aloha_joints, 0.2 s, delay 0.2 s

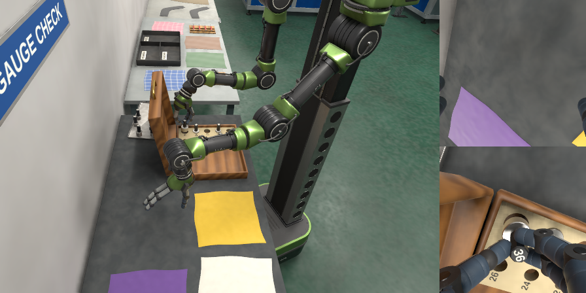R joints 8 -8 110 11 -64 163, 474 -258 93, -2 0 -100, -99 -13 2, 5, tips 0 -9 144, 12 10 146, -12 16 146. L joints 0 37 56 0 -104 0, 727 221 135, 48 0 -88, -88 0 -48, 126, tips 0 75 145, 12 -74 147, -12 -74 147. Torso joints 781. Base. Camera 919 875 1015, -38 -65 -66, -89 45 7
[0.000, 0.645, 0.978, 0.000, -1.820, 0.000, 1.00, 0.000, 0.075, 0.145, 0.012, -0.074, 0.147, -0.012, -0.074, 0.147, 0.139, -0.137, 1.911, 0.185, -1.120, 2.851, 0.04, 0.000, -0.009, 0.144, 0.012, 0.010, 0.146, -0.012, 0.016, 0.146, 0.781, 0.000, 0.000, 0.000]

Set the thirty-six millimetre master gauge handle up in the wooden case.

[0.000, 0.645, 0.978, 0.000, -1.821, 0.000, 1.00, 0.000, 0.075, 0.145, 0.012, -0.074, 0.147, -0.012, -0.074, 0.147, 0.143, -0.137, 1.891, 0.196, -1.106, 2.846, 0.00, 0.000, 0.003, 0.138, 0.012, 0.002, 0.142, -0.012, 0.002, 0.140, 0.781, 0.000, 0.000, 0.000]
